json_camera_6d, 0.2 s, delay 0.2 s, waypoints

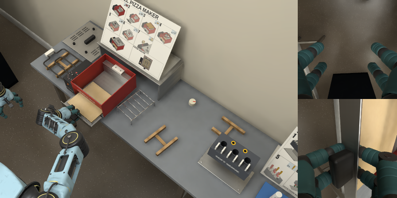R -382 83 1543, 44 0 90, 50 -83 -24, 0, tips 18 -10 125, 19 6 126, -19 7 126, -19 -10 125. L -664 45 1417, 0 54 84, -70 60 -39, 71, tips 18 44 131, 19 -43 131, -19 -43 131, -19 43 131. Base. Camera 2237, 1 -54 -84
{"right": {"position": [-0.382, 0.083, 1.543], "rotation": [-0.749, -0.555, 0.361, 0.498, -0.832, -0.245], "gripper": 0.000, "thumb": [0.018, -0.010, 0.125], "index": [0.019, 0.006, 0.126], "middle": [-0.019, 0.007, 0.126], "ring": [-0.019, -0.010, 0.125]}, "left": {"position": [-0.664, 0.045, 1.417], "rotation": [0.718, 0.586, -0.376, -0.696, 0.600, -0.394], "gripper": 0.071, "thumb": [0.018, 0.044, 0.131], "index": [0.019, -0.043, 0.131], "middle": [-0.019, -0.043, 0.131], "ring": [-0.019, 0.043, 0.131]}, "base": [0.000, 0.000, 0.000]}

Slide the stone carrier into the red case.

{"right": {"position": [-0.349, 0.050, 1.563], "rotation": [-0.747, -0.561, 0.358, 0.485, -0.827, -0.283], "gripper": 0.000, "thumb": [0.018, 0.010, 0.113], "index": [0.019, -0.025, 0.100], "middle": [-0.019, -0.024, 0.100], "ring": [-0.019, 0.024, 0.100]}, "left": {"position": [-0.664, 0.046, 1.416], "rotation": [0.717, 0.588, -0.375, -0.697, 0.604, -0.386], "gripper": 0.071, "thumb": [0.018, 0.044, 0.131], "index": [0.019, -0.044, 0.131], "middle": [-0.019, -0.044, 0.131], "ring": [-0.019, 0.043, 0.131]}, "base": [0.000, 0.001, 0.000]}
